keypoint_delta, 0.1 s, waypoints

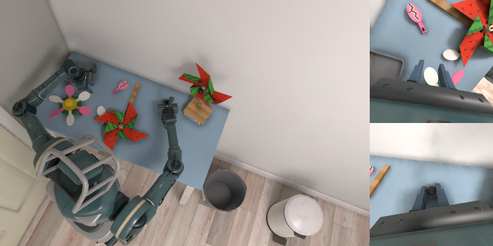R 24 1592 820, -9 58 81, 99 -1 11, 24. L -394 1482 829, 28 96 1, 3 0 -100, 37. Base. Camera 1612, 8 92 39, 100 -8 0

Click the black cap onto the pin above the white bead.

R474453459475500485426500490 L500500500 B500500500
